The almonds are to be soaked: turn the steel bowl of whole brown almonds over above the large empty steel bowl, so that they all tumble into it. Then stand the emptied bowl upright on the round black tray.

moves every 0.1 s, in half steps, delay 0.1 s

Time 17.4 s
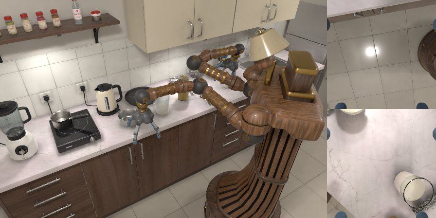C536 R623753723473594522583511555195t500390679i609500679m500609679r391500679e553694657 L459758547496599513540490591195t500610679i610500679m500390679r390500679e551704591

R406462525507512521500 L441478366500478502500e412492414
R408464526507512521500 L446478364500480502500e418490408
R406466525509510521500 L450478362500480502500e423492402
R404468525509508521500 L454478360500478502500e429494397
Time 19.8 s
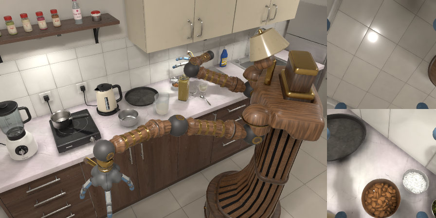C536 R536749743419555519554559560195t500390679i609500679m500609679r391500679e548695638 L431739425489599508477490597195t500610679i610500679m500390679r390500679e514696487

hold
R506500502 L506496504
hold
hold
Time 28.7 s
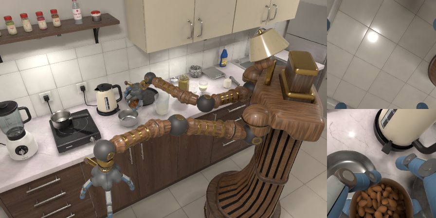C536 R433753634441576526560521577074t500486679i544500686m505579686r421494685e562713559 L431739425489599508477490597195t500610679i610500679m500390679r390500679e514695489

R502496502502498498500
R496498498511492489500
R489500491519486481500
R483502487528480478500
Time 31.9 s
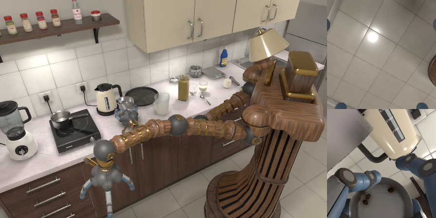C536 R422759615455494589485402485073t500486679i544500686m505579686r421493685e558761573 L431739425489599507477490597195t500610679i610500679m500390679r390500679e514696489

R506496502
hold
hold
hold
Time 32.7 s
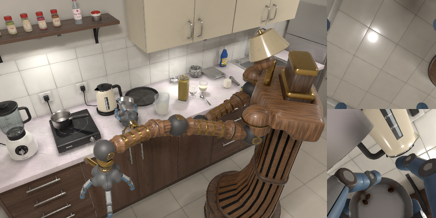C536 R423758616455492589485403483073t500486679i544500686m505579686r421493685e558762573 L431739425489599508477490597195t500610679i610500679m500390679r390500679e514696489

hold
hold
hold
hold
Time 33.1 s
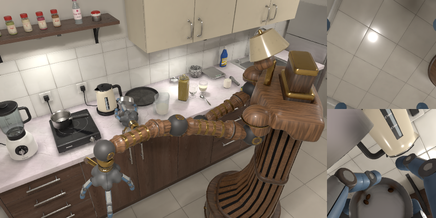C536 R423758616455492589485403483073t500486679i544500686m505579686r421493685e558762573 L431739425489599508477490597195t500610679i610500679m500390679r390500679e514696489

hold
hold
hold
hold
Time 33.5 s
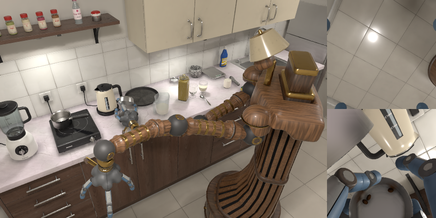C536 R423758616455492589485403483073t500486679i544500686m505579686r421493685e558762573 L431739425489599508477490597195t500610679i610500679m500390679r390500679e514696489

hold
hold
hold
hold
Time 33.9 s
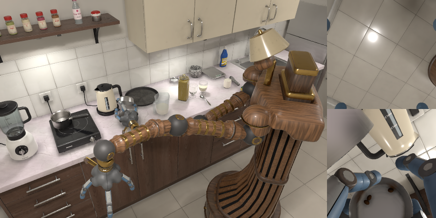C536 R423758616455492589485403483073t500486679i544500686m505579686r421493685e558762573 L431739425489599508477490597195t500610679i610500679m500390679r390500679e514696489

hold
hold
hold
hold
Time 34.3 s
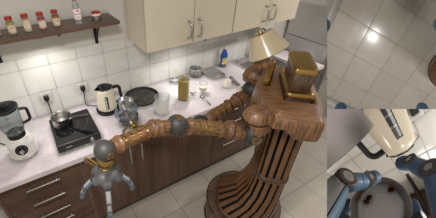C536 R423758616455492589485403483073t500486679i544500686m505579686r421493685e558762573 L431739425489599508477490597195t500610679i610500679m500390679r390500679e514696489

hold
hold
hold
hold
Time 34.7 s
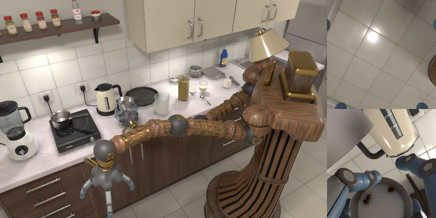C536 R423758616455492589485403483073t500486679i544500686m505579686r421493685e558762573 L431739425489599508477490597195t500610679i610500679m500390679r390500679e514696489

hold
hold
hold
hold
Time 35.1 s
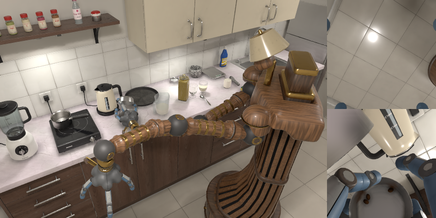C536 R423758616455492589485403483073t500486679i544500686m505579686r421493685e558762573 L431739425489599508477490597195t500610679i610500679m500390679r390500679e514696489

hold
hold
hold
hold
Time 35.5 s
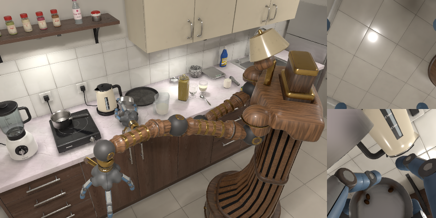C536 R423758616455492589485403483073t500486679i544500686m505579686r421493685e558762573 L431739425489599508477490597195t500610679i610500679m500390679r390500679e514696489

hold
hold
R508488505488498503500
R511478509474498504500
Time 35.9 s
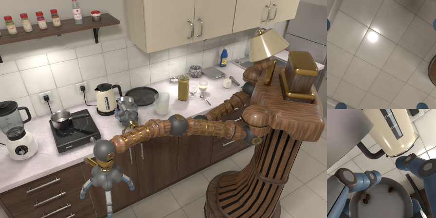C536 R423758616455495589486402487073t500486679i544500686m505579686r421493685e559762571 L431739425489599507477490597195t500610679i610500679m500390679r390500679e514696489

R517468509462498505500
R521466514455500507500
R523466518453502509500e509444465
R524468524453504509500e504436470
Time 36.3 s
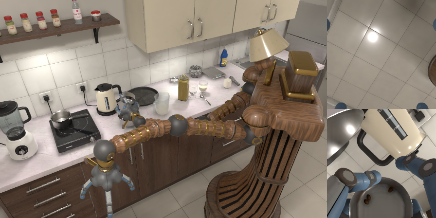C536 R426752619454520586491402518073t500486679i544500686m505578686r421493685e563754561 L431739425489599508477490597195t500610679i610500679m500390679r390500679e514696489

R528472528453506509500e502438478
R530476534455508507500e497438488
R527480542455510509500e492436497
R525482548455512511500e485432507
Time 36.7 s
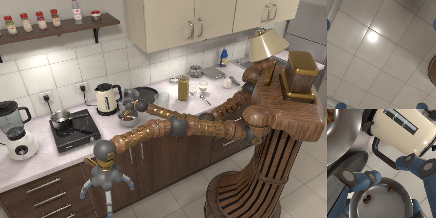C536 R432748626456546577500414551073t500486679i544500686m505579686r421493685e564741556 L431739425489599508477490597195t500610679i610500679m500390679r390500679e514696489

R524486554457516511500
R522488560457518511500
R519492566459520513500
R517496569461524513500e473452544
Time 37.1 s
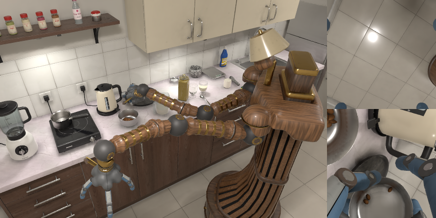C536 R436747638460565564516436575073t500486679i544500686m505579686r421493685e560728559 L431739425489599508477490597195t500610679i610500679m500390679r390500679e514696488

R513500571465526514500e468456552
R511500577467528516500e472466554
R510504579469530518500e472478556
R508508579471530520500e472482556
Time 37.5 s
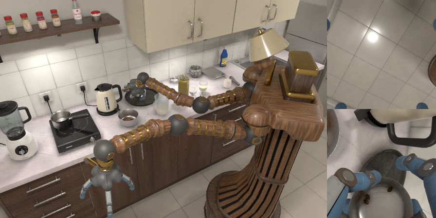C536 R438748654463576554540461583073t500486679i544500686m505579686r421493685e555720569 L431739425489599508477490597195t500610679i610500679m500390679r390500679e514696488

R506508579473532520500e476486556
R508510579475534520500e474492558
R508510579478534523500e476500552
R508514581480534525500e479504549
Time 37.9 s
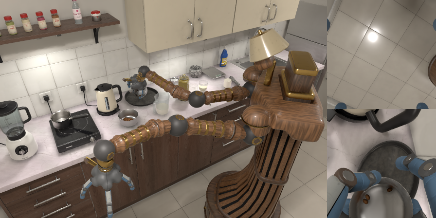C536 R439751671463580548566485574073t500486679i544500686m505579686r421493685e550717580 L431739425489599507477490597195t500610679i610500679m500390679r390500679e514696488

R510516581480534525500e483508545
R510518579482534527500e483508543
R510520579484532529500
R513522577486532531500
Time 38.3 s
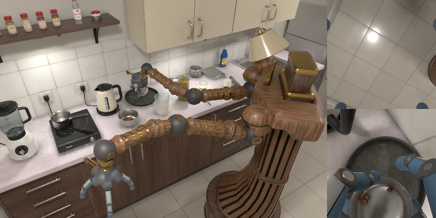C536 R441756689459579547583511555073t500486679i544500686m505579686r421493685e547718588 L431739425489599507477490597195t500610679i610500679m500390679r390500679e514696488

R515522575488530533500
R517528573487526535500e493518518
R517530567489522537500
R516532557491518537500
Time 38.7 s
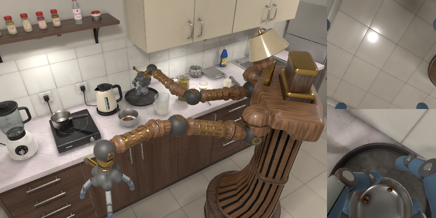C536 R443762705449571549586538534073t500486679i544500686m505579686r421493685e546721590 L431739425489599508477490597195t500610679i610500679m500390679r390500679e514696488

R513536543492512531500
R512538531494506526500
R509542521499504514500
R505544512500502504500e497528508
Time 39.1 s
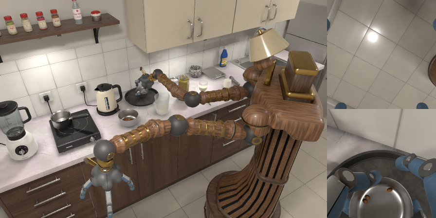C536 R445770712440562550579555527073t500486679i544500686m505579686r421493685e546727590 L431739425489599508477490597195t500610679i610500679m500390679r390500679e514696488

R502538506e499518510
R502524502
R504514500
hold
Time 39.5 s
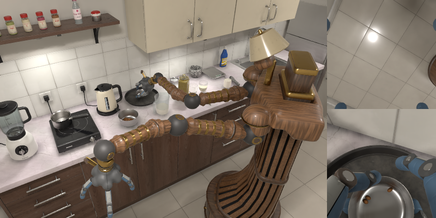C536 R445776713440562550579555527073t500486679i544500686m505578686r423493685e546729591 L431739425488599508477490597195t500610679i610500679m500390679r390500679e514696488

hold
hold
hold
hold
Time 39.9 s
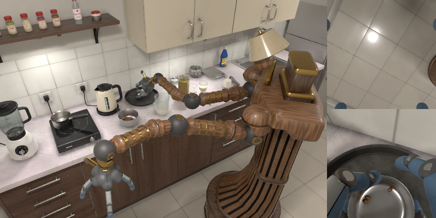C536 R445776713440562550579555526072t500486679i544500686m505578686r423493685e546730591 L431739425489599508477490597195t500610679i610500679m500390679r390500679e514696488

hold
hold
hold
hold
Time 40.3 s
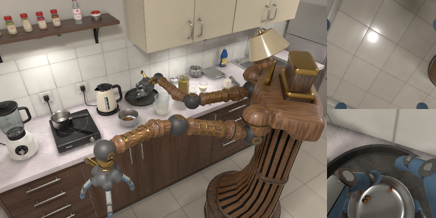C536 R445776713440562550579555526072t500486679i544500686m505578686r423493685e546730591 L431739425489599508477490597195t500610679i610500679m500390679r390500679e514696488

hold
hold
hold
hold
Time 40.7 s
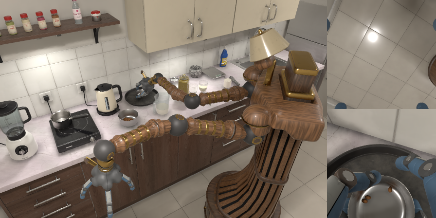C536 R445776713440562550579555526072t500486679i544500686m505578686r423493685e546729591 L431739425489599508477490597195t500610679i610500679m500390679r390500679e514696488

hold
hold
hold
hold
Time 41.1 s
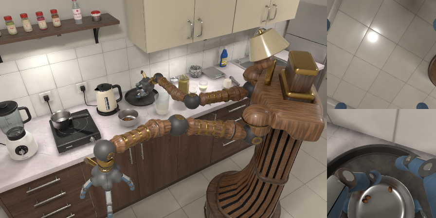C536 R445776713440562550579555526072t500486679i544500686m505578686r423493685e546730591 L431739425489599508477490597195t500610679i610500679m500390679r390500679e514696488

hold
hold
hold
hold
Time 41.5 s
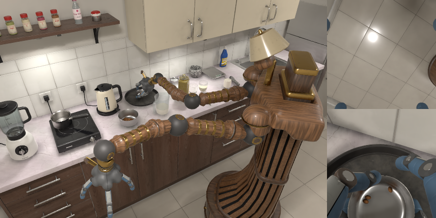C536 R445776713440562550579555526072t500486679i544500686m505578686r423493685e546730591 L431739425489599508477490597195t500610679i610500679m500390679r390500679e514696488

hold
hold
R500494500
R500486498
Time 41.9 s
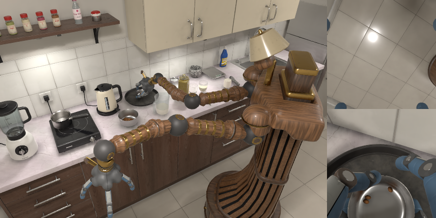C536 R445776713440562550579555527073t500486679i544500686m505578686r423493685e546729591 L431739425489599507477490597195t500610679i610500679m500390679r390500679e514696488

R500488498
hold
hold
hold
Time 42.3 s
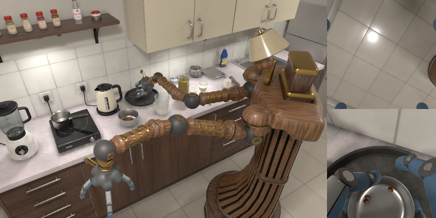C536 R444774712440562550579555527073t500486679i544500686m505578686r423494685e546729591 L431739425489599508477490597195t500610679i610500679m500390679r390500679e514696488

R504498502
hold
R502498500
hold
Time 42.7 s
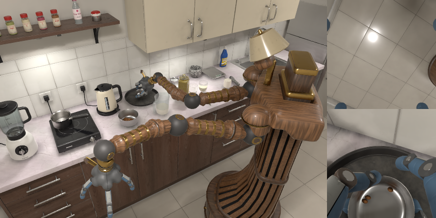C536 R444774713440562550579555527073t500486679i544500686m505578686r423494685e546729591 L431739425489599507477490597195t500610679i610500679m500390679r390500679e514696488

R502500500
hold
hold
hold
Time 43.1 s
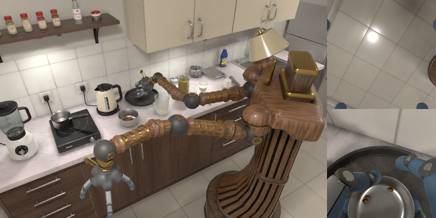C536 R444775712440562550579555527073t500486679i544500686m505578686r423494685e546729591 L431739425489599507477490597195t500610679i610500679m500390679r390500679e514696488

hold
hold
hold
hold
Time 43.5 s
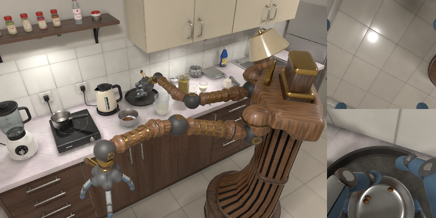C536 R444775712440562550579555527073t500486679i544500686m505578686r423494685e546729591 L431739425489599508477490597195t500610679i610500679m500390679r390500679e514696488

hold
hold
hold
hold
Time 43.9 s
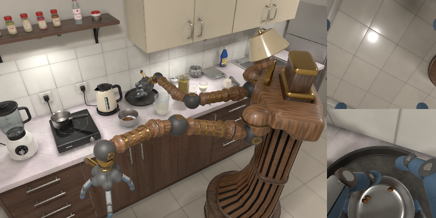C536 R444775712440562550579555527073t500486679i544500686m505578686r423494685e546729591 L431739425489599508477490597195t500610679i610500679m500390679r390500679e514696488

hold
hold
hold
hold
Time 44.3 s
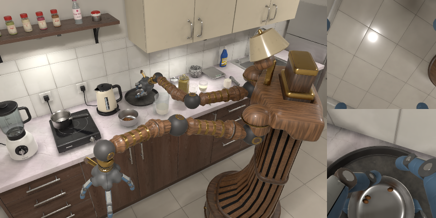C536 R444775712440562550579555527073t500486679i544500686m505578686r423494685e546729591 L431739425489599508477490597195t500610679i610500679m500390679r390500679e514696488

hold
hold
hold
hold
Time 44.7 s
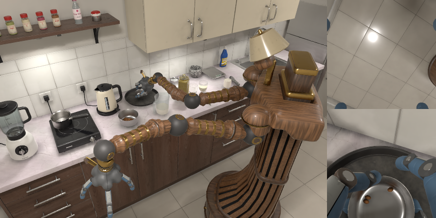C536 R444775712440562550579555527073t500486679i544500686m505578686r423494685e546729591 L431739425489599508477490597195t500610679i610500679m500390679r390500679e514696488

hold
hold
hold
hold
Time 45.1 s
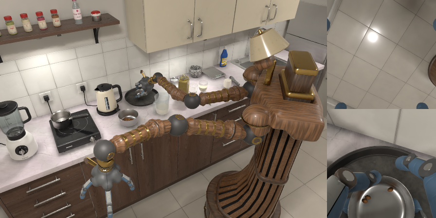C536 R444775712440562550579555527073t500486679i544500686m505578686r423494685e546729591 L431739425489599508477490597195t500610679i610500679m500390679r390500679e514696488

hold
hold
hold
hold
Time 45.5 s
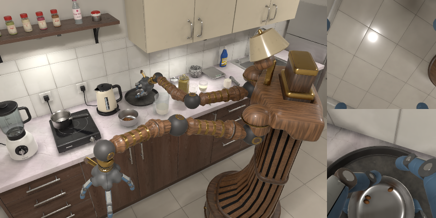C536 R444775712440562550579555527073t500486679i544500686m505578686r423494685e546729591 L431739425489599508477490597195t500610679i610500679m500390679r390500679e514696488

hold
hold
hold
hold
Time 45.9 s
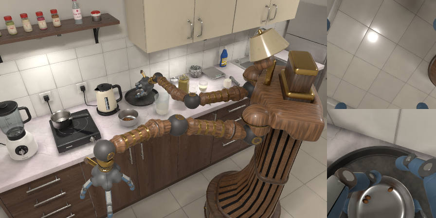C536 R444775712440562550579555527073t500486679i544500686m505578686r423494685e546729591 L431739425489599508477490597195t500610679i610500679m500390679r390500679e514696488

hold
hold
hold
hold
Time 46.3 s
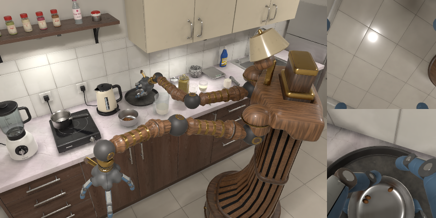C536 R444775712440562550579555527073t500486679i544500686m505578686r423494685e546729591 L431739425489599508477490597195t500610679i610500679m500390679r390500679e514696488

hold
hold
R504504502
R504512502
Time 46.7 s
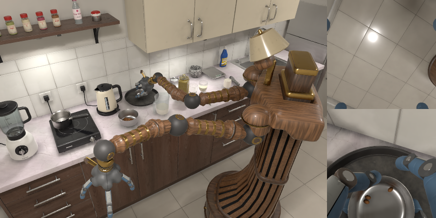C536 R444775712440562550579555527073t500486679i544500686m505578686r423494685e546729591 L431739425489599508477490597195t500610679i610500679m500390679r390500679e514696488

R502512502
R502506500
hold
hold
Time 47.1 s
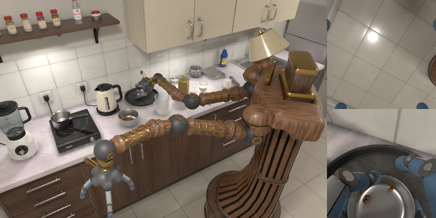C536 R444776712440562550579555527072t500486679i544500686m505578686r423494685e546730591 L431739425489599508477490597195t500610679i610500679m500390679r390500679e514696488

hold
hold
hold
hold
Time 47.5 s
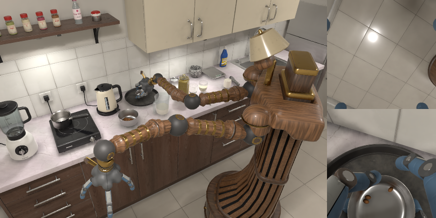C536 R444777712440562550579555527072t500486679i544500686m505578686r424494685e546730591 L431739425489599508477490597195t500610679i610500679m500390679r390500679e514696488

hold
hold
hold
hold
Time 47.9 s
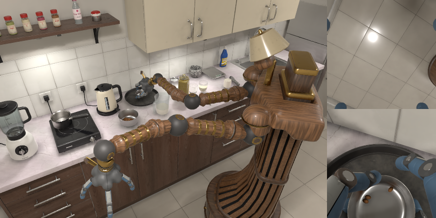C536 R444777712440562550579555527072t500486679i544500686m505578686r424494685e546730591 L431739425489599508477490597195t500610679i610500679m500390679r390500679e514696488

hold
hold
hold
hold
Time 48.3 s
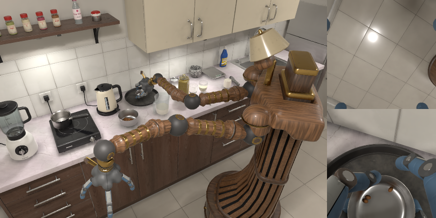C536 R444777712440562550579555527072t500486679i544500686m505578686r424494685e546730591 L431739425489599508477490597195t500610679i610500679m500390679r390500679e514696488

hold
hold
hold
hold
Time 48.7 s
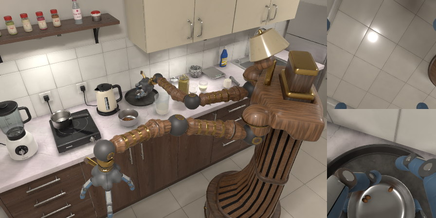C536 R444777712440562550579555527072t500486679i544500686m505578686r424494685e546730591 L431739425489599508477490597195t500610679i610500679m500390679r390500679e514696488

hold
hold
hold
hold
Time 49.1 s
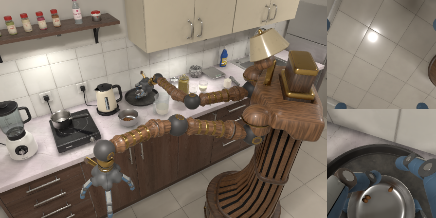C536 R444777712440562550579555527072t500486679i544500686m505578686r424494685e546730591 L431739425489599508477490597195t500610679i610500679m500390679r390500679e514696488

hold
R502492502
R502484502
R504486500
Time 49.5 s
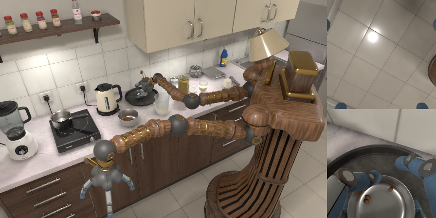C536 R444775713440562550579555527072t500486679i544500686m505578686r423494685e546729591 L431739425489599507477490597195t500610679i610500679m500390679r390500679e514696488

hold
hold
R502498502
hold
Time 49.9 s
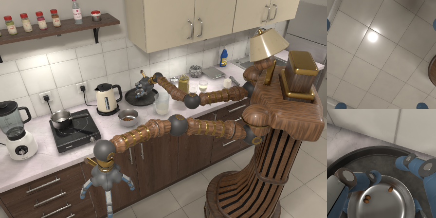C536 R444775712440562550579555527072t500486679i544500686m505578686r423494685e546729591 L431739425489599508477490597195t500610679i610500679m500390679r390500679e514696488

hold
hold
hold
hold
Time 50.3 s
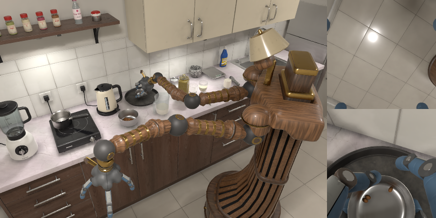C536 R444775712440562550579555527072t500486679i544500686m505578686r423494685e546729591 L431739425489599508477490597195t500610679i610500679m500390679r390500679e514696488

hold
hold
hold
hold
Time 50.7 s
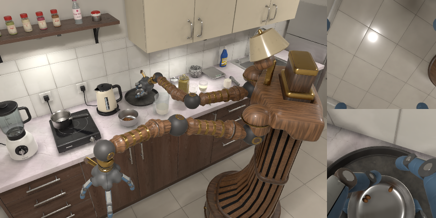C536 R444775712440562550579555527072t500486679i544500686m505578686r423494685e546729591 L431739425489599508477490597195t500610679i610500679m500390679r390500679e514696488

hold
hold
hold
hold
